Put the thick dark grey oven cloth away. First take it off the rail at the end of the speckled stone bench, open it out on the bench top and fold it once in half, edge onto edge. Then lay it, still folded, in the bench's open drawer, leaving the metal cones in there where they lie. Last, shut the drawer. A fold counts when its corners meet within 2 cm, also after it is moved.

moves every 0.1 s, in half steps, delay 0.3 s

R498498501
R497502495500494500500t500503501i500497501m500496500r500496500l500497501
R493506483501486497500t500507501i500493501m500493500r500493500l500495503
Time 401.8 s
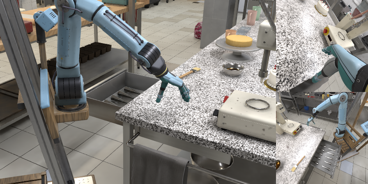C525 R541657575500600500596500527096t515488623i521606624m504606625r487607622l472604602e436559592

R489512469502476496500t500510501i500490501m500490500r500490500l500493504
R487518457504468495500t500511500i500490500m500490500r500490500e505520433
R486524451504462495500t500510500i500490500m500489500r500490500l501494503e508528422
R485526449504458495500t500510500i500490500m500489500r500490500l501493503
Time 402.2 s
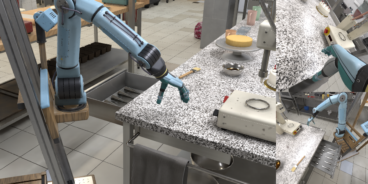C525 R540658572501600500594499533088t515495624i521598626m504599625r488599622l472600605e436560587

R485526449502458496500t500510500i500490500m500489500r500489500l500491503
R484526447502458496500t500511500i500490500m500489500r500489500l500490501
R485524449504458495500t500511500i500490500m500490500r500489500l500490500
R485524449504458495500t500510500i500495500m500495500r500495500l500491500
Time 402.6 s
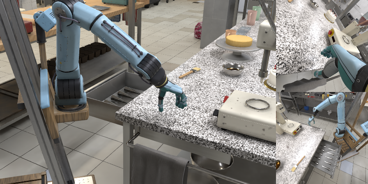C525 R538662563503600503583496555062t515508624i521585626m504585625r488586622l473590609e437566573

R486524448504458495500t500502500i500495500m500495500r500495500l500496500
R485524449504458495500t500502500i500496500m500496500r500496500l500495500
R487522452502462496500t500503500m500499500r500497500
R488518463502470496500t501515497i500492498m500497499
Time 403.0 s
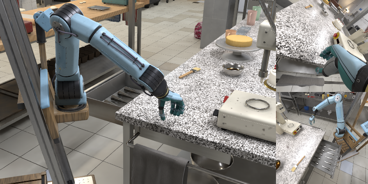C525 R536667554505600506567492574042t515519624i521576626m504576625r488576622l473578609e439574558

R492512477501480497500t500501500i500499500m500499500
hold
R498500497t499494501
hold
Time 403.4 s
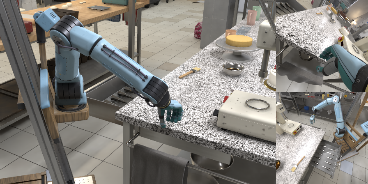C525 R534671547505599509551489586028t516527623i521569625m504572625r488573622l473575609e440582549

Ri500501500
hold
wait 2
R495496503
R496494505
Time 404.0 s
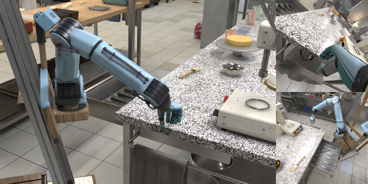C525 R534671547505599509549489586036t515522624i521572626m504572625r488573622l472575609e441582548

hold
hold
hold
R497528502503500498500
R495562503507500496500
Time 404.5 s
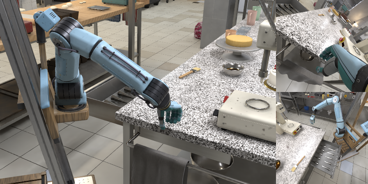C525 R534671547505599509549489586036t515522624i521572626m504572625r488573622l472575609e440582548

R494598501510500494500
R494614501512500493500
R494604501510500494500
R495582503509500495500
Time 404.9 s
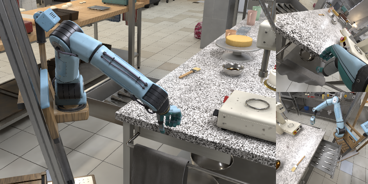C525 R533679547507599512549486586036t515522624i521572626m504572625r488573622l472575609e441587543

R496546505
R497520502
R498504501
hold
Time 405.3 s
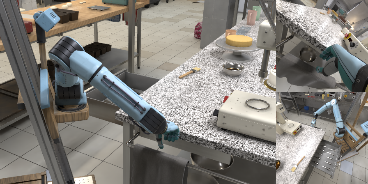C525 R533695548510598518549479585036t515522624i521572626m504572625r488573622l472575609e442597534

R498498501
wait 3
R497498499
hold
hold
R498496501
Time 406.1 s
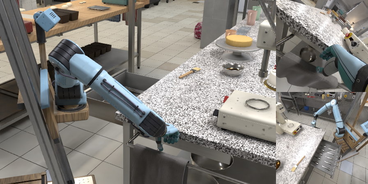C525 R533696548510598518549479585036t515522624i521572626m504572625r488573622l472575609e441598533

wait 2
R499500503
R499504503
R498508501
R498508501
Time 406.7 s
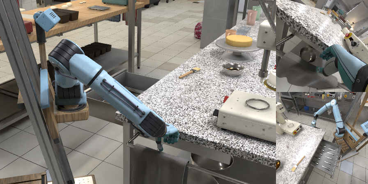C525 R533696547510598518549479585036t515522624i521572626m504572625r488573622l472575609e441598533

R498508501
R498508501
R498508501
R498508501
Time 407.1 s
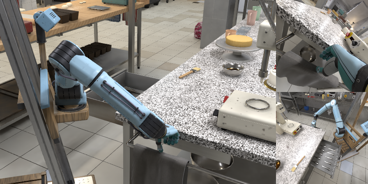C525 R533698547510598518549479585036t515522624i521572626m504572625r488573622l472575609e442599533

R499510503
R498498501
hold
Rt500497501
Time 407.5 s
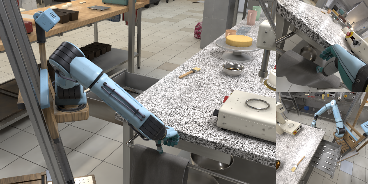C525 R533699547510598518549479585035t515523624i521572626m504572625r488573622l472575609e442600532

Rt500497501
Rt501496501
hold
hold
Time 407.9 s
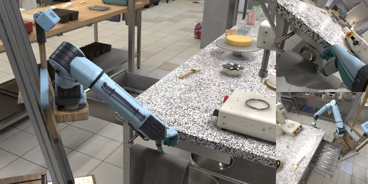C525 R533699547510598518549479585034t515523624i521572626m504572625r488573622l472575609e442600532

R499500503t500496500
R498502501499500498500
R496504498496500500500
R493506492492500502500
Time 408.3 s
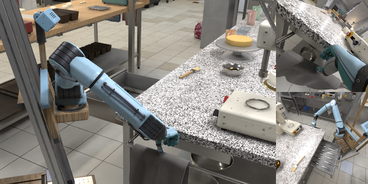C525 R533699547510598518549479585035t515522624i521572626m504572625r488573622l472575609e442600532

R492508491490500506500
R491512489488500507500t500495501
R492516491488500507500
R493520492486500508500
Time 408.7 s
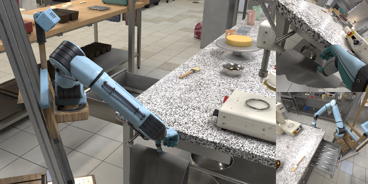C525 R532700546509599514549483586037t515521624i521572626m504572625r488573622l472575609e443598533

R495520496486500508500
R496518498488500507500t500502500
R494510494488500507500
R492502491490500506500t500503500
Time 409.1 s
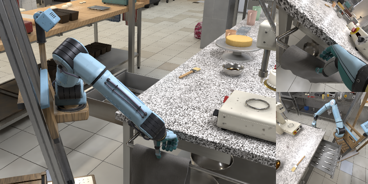C525 R531703544504600507549492587040t515517625i521572626m504572625r488573622l472575609e446596536

R493492492
R495484496496500500500
hold
R497490502
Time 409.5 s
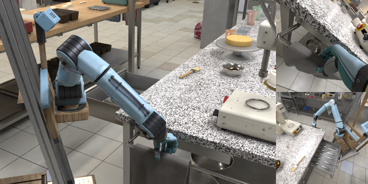C525 R530705542500600501550499587037t515520625i521572626m504572625r488573622l472575609e448594538

hold
hold
hold
hold
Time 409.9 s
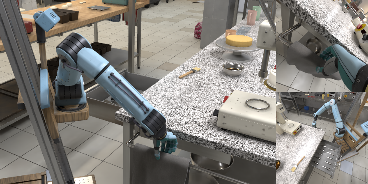C525 R530703542500600500550500587037t515521625i521572626m504572625r488573622l472575609e447593539

hold
hold
hold
hold
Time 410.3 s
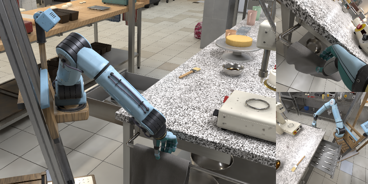C525 R530703542500600500550500587037t515521625i521572626m504572625r488573622l472575609e447593539

hold
hold
hold
hold
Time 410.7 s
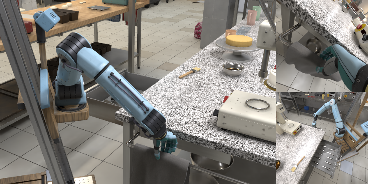C525 R530703542500600500550500587037t515521625i521572626m504572625r488573622l472575609e447593539

hold
hold
hold
hold
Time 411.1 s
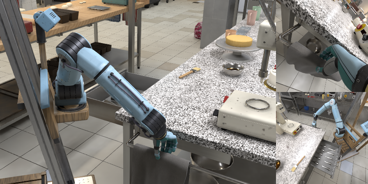C525 R530703542500600500550500587037t515521625i521572626m504572625r488573622l472575609e447593539

hold
hold
hold
hold
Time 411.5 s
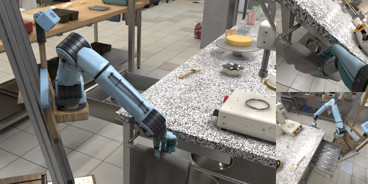C525 R530703542500600500550500587037t515521625i521572626m504572625r488573622l472575609e447593539

hold
hold
hold
hold
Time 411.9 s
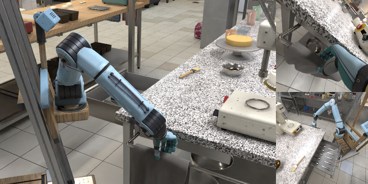C525 R530703542500600500550500587037t515521625i521572626m504572625r488573622l472575609e447593539

hold
hold
hold
hold
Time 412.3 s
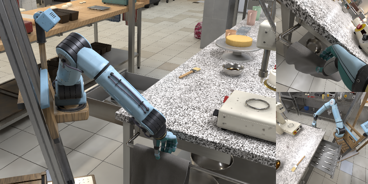C525 R530703542500600500550500587037t515521625i521572626m504572625r488573622l472575609e447593539

hold
hold
hold
hold
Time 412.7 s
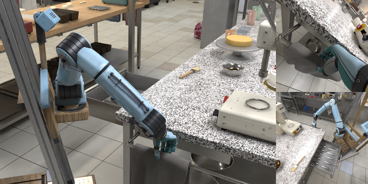C525 R530703542500600500550500587037t515521625i521572626m504572625r488573622l472575609e447593539

hold
hold
hold
hold
hold
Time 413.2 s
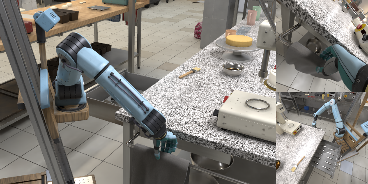C525 R530703542500600500550500587037t515521625i521572626m504572625r488573622l472575609e447593539

hold
R498494501t500503500i500498500m500498500r500498500l500498500
R498490501t500506500i500494500m500495500r500495500l500495500
R498486501t500506500m500495500r500495500l500495500
R498486501t500506500i500494500m500495500r500495500l500495500
R498486501t500506500i500494500m500495500r500495500l500495500
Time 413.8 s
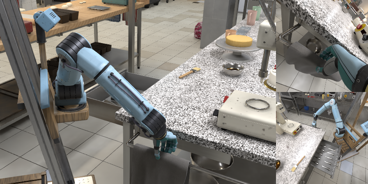C525 R530703542500600500549500587034t515522625i521571626m504571625r488572622l472574609e447593539

R498488501t500507500i500493500m500494500r500495500l500495500
R498488501t500506499i500492499m500494499r500495500l500495500
R498488501t500504499i500491499m500493499r500495500l500495500
R498488501i500496499m500493499r500495500l500495500
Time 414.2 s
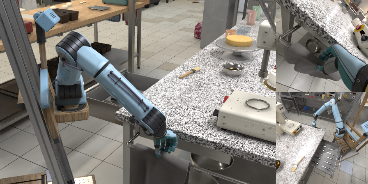C525 R530701542500600500550500587026t515525626i521566626m504566626r488565622l472567609e447592540

R499490503i500497499m500493499r500494500l500495500
R502490508t501509498i500495499m500498499r500494500l500495500
R505486513t501515497i499492498m500497498
R511480524t502520495i499489497m500495497
